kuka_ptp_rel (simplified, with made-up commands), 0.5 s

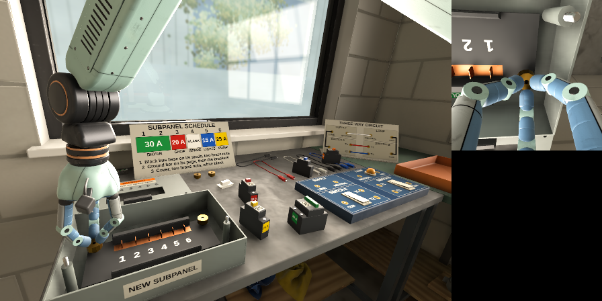R joints -37 41 89 -1 41 -26, 426 359 49, 0 8 -100, 44 89 7, 9, tips 0 -13 146, 11 6 147, -11 6 147. Torso joints 275. Base. Camera 32 279 330, 86 -41 -30, -42 -91 5

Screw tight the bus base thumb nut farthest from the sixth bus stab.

PTP_REL {A1 0.01, A2 0.09, A3 -0.07, A4 -0.02, A5 -0.02, A6 -62.92}
GRIP(0.0)
SET_thumb({thumb_x 0.0, thumb_y 12.3, thumb_z -6.0})
SET_index({index_x -16.5, index_y -9.1, index_z -9.7})
SET_middle({middle_x 14.7, middle_y -9.3, middle_z -9.3})
